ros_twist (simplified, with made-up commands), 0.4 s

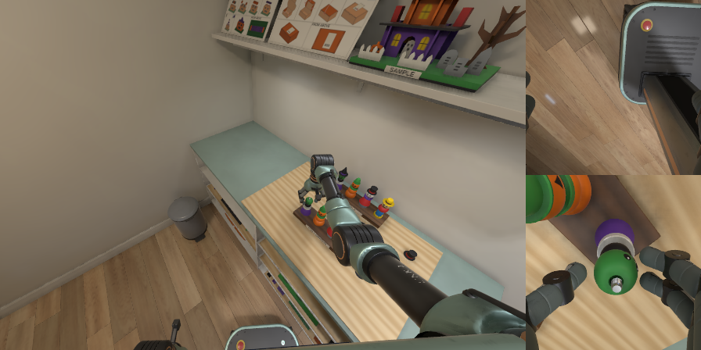R 621 -254 935, 0 0 -100, 5 100 0, 43, tips 0 -31 145, 12 29 147, -12 30 146. L 125 250 806, 0 0 -100, -1 -100 0, 126, tips 0 75 145, 12 -74 147, -12 -74 147. Base. Camera 133 -4 1614, 70 -4 -71, -5 -100 0

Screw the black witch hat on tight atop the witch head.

right_twist: {linear: {x: -0.026, y: -0.017, z: 0.175}, angular: {x: 0.00, y: -0.03, z: 0.15}}
right_gripper: {position: 0.049}
right_thumb: {thumb_x: 0.000, thumb_y: -0.007, thumb_z: 0.000}
right_index: {index_x: 0.000, index_y: 0.009, index_z: 0.000}
right_middle: {middle_x: 0.000, middle_y: 0.006, middle_z: -0.001}
left_twist: {linear: {x: 0.000, y: 0.000, z: 0.000}, angular: {x: 0.00, y: 0.00, z: 0.00}}
left_gripper: {position: 0.126}
left_thumb: {thumb_x: 0.000, thumb_y: 0.000, thumb_z: 0.000}
left_index: {index_x: 0.000, index_y: 0.000, index_z: 0.000}
left_middle: {middle_x: 0.000, middle_y: 0.000, middle_z: 0.000}
cmd_vel: {linear: {x: 0.000, y: 0.000}, angular: {z: 0.000}}
